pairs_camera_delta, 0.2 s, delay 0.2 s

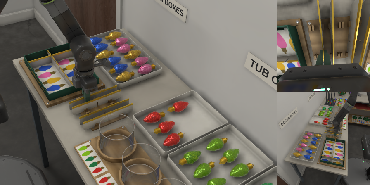R -201 22 1373, -4 75 66, 53 58 -62, 2. Base. Camera 1722, 4 -75 -66

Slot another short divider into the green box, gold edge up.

position x=+1 y=-12 z=-11 rotation rx=+0.0 ry=+0.0 rz=-0.1 grip=-2 | base forward=+0 left=+0 turn_left=+0.0
